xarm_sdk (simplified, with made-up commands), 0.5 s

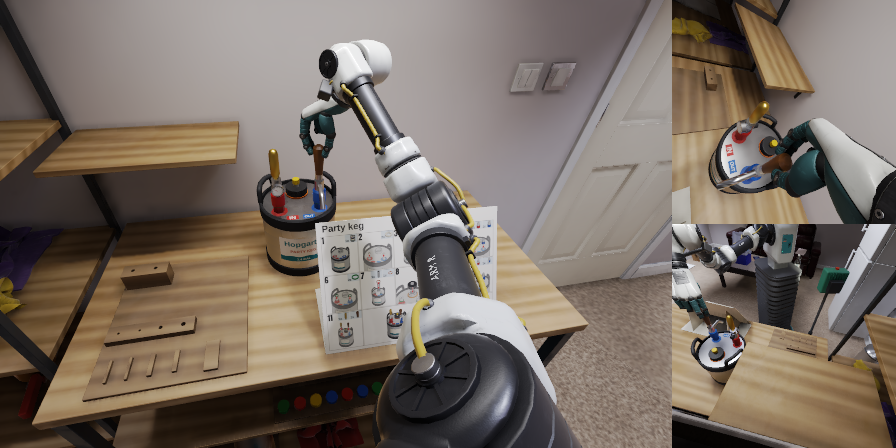R 467 -635 356, -1 0 -100, 100 -3 -1, 21, tips 15 29 124, 24 64 126, 6 66 126, -10 41 64, -21 39 58. Base. Head -56 38. Camera 53 -78 699, 42 -65 -63, -83 -56 2
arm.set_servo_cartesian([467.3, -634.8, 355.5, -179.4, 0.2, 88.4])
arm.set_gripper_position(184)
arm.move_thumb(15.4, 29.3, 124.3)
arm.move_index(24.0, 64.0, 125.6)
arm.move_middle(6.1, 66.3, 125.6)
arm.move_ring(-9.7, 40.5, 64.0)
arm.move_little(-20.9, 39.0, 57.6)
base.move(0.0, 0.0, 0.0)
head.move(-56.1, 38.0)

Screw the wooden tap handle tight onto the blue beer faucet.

arm.set_servo_cartesian([467.6, -633.9, 355.3, -179.6, 0.3, 33.2])
arm.set_gripper_position(54)
arm.move_thumb(15.4, 38.3, 122.3)
arm.move_index(23.0, 60.0, 124.6)
arm.move_middle(6.1, 60.3, 124.5)
arm.move_ring(-9.6, 40.4, 58.5)
arm.move_little(-20.5, 39.0, 53.3)
base.move(0.1, -0.1, 0.0)
